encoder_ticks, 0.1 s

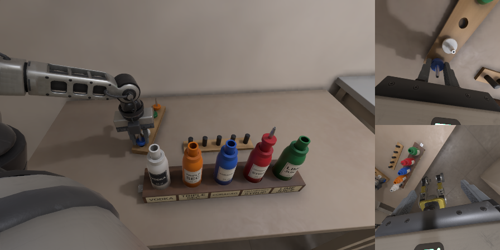R joints 158 27 -125 84 -34 103 -136, 371 -159 1302, 0 0 -100, 0 -100 0, 110. L joints 61 84 -88 108 -102 66 -108, 338 415 829, 0 0 -100, 72 -70 0, 30. Torso joints 430. Base. Head 36 45. Camera 106 48 1306, 57 42 -71, 59 -81 0
3846,2355,624,3001,1659,3214,498,110,2743,3001,1048,3278,888,2797,825,30,430,0,0,2048,2458,2560

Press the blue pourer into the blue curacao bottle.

3845,2355,623,3001,1659,3214,497,110,2780,3022,1089,3325,915,2873,839,1,430,0,0,2048,2457,2559
